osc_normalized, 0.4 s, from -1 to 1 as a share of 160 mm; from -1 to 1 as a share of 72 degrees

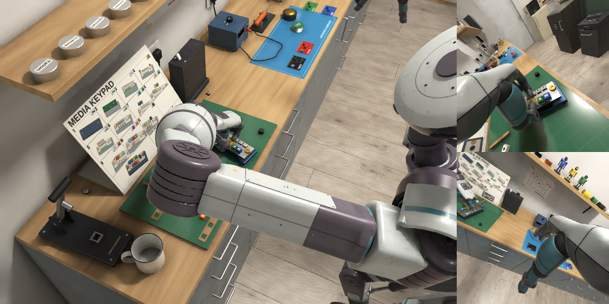R 327 -561 405, 0 0 -100, 100 -9 0, 119, tips 21 -14 152, 30 130 154, 6 130 155. L 645 -135 57, -2 -10 -99, 21 97 -10, 3, tips 24 -40 133, 27 -72 136, 9 -55 82. Camera 262 696 1097, 27 -58 -77, -90 -43 1

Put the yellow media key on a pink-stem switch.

[-0.001, 0.000, 0.000, 0.000, 0.000, 0.000, -1.00, 0.000, 0.000, 0.000, 0.000, 0.000, 0.000, 0.000, 0.000, 0.000, -0.006, 0.000, -0.042, 0.000, 0.000, 0.010, 1.00, 0.000, 0.000, 0.000, 0.000, 0.000, 0.000, 0.000, 0.000, 0.000]
